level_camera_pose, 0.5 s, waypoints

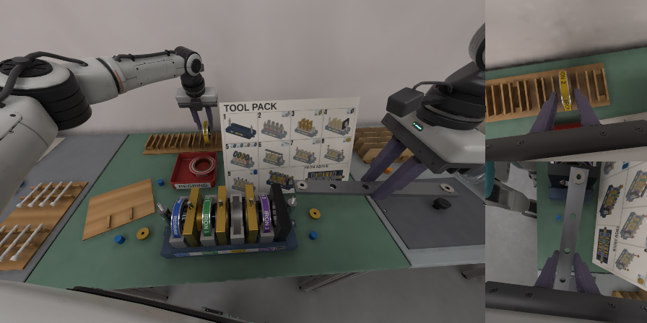R 283 287 204, 0 100 0, 3 0 100, 32. L -153 378 572, -1 97 26, 100 -1 5, 37. Base. Head 10 46. Camera 478, 0 72 70, 100 0 0
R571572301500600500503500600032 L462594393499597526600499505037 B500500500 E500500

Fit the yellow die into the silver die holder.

R571571301500600500503500600000 L462594393499596526600499505001
